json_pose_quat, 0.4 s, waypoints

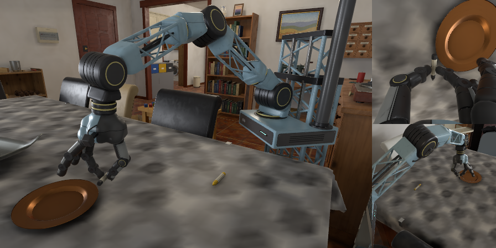R 808 411 76, 10 -5 -99, 96 -27 11, 7, tips 0 -18 176, 30 105 170, 0 13 178, -30 106 171. Camera 687 977 393, -18 -93 -31, -98 18 1
{"arm": {"position": [0.808, 0.411, 0.076], "rotation": [0.051, 0.796, 0.602, 0.022], "gripper": 0.007, "thumb": [0.000, -0.018, 0.176], "index": [0.030, 0.105, 0.170], "middle": [0.000, 0.013, 0.178], "ring": [-0.030, 0.106, 0.171]}}

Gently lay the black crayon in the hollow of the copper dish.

{"arm": {"position": [0.890, 0.430, 0.064], "rotation": [0.055, 0.791, 0.608, 0.036], "gripper": 0.000, "thumb": [0.000, -0.013, 0.174], "index": [0.030, 0.106, 0.170], "middle": [0.000, 0.007, 0.175], "ring": [-0.030, 0.106, 0.170]}}
